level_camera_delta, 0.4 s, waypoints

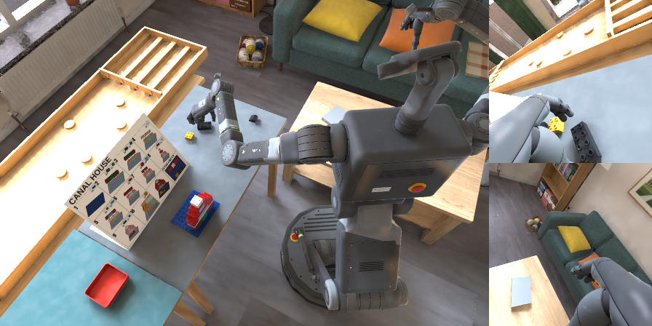R 546 786 993, 0 100 0, -5 0 100, 96, tips 15 -12 123, 21 106 124, 4 106 125, -13 107 122, -28 104 102. L -231 1155 948, 0 100 0, 100 0 7, 76, tips 15 -1 124, 23 -92 126, 6 -92 125, -10 -40 66, -22 -39 59. Base. Camera 1207, -3 85 53, 100 4 0

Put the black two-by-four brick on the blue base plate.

R500500500 L497528500500499500499t500499500i500500500m500500500r500500500l500500500 B500500500
